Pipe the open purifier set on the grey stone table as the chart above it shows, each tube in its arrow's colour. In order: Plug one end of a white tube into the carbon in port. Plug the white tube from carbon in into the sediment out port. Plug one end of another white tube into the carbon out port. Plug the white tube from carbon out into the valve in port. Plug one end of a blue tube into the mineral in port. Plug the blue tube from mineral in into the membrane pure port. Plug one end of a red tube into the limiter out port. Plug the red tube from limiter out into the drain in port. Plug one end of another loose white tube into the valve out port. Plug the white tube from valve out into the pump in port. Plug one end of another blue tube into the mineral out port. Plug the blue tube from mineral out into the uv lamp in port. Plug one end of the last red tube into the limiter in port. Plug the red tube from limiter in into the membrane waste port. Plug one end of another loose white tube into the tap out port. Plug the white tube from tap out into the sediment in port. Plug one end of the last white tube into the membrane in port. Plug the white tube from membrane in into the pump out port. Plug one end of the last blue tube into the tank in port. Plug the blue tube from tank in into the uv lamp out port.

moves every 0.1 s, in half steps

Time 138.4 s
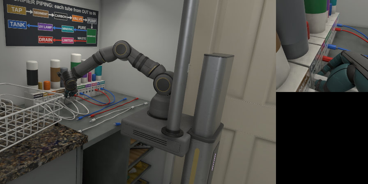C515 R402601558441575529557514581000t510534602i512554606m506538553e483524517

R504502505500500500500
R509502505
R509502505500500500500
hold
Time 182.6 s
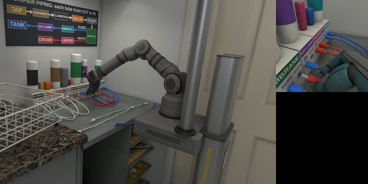C515 R429602585439575526553514583003t513528605i513549606m506539552e509522539

R492500505
R490498505
R491498506
R492498505
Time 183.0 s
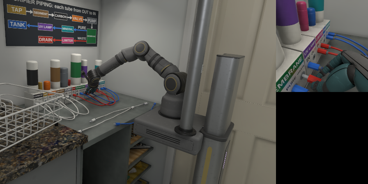C515 R427602586440575527554514583003t513528605i513549606m506538553e508523539

hold
R499500502
hold
hold
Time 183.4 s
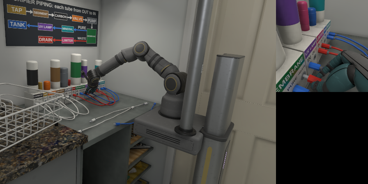C515 R427602586440575527554514583003t513528605i513549606m506538553e508524539

R498498503
R494496506
R490496508500498500500
R486496508t503520492i504480492
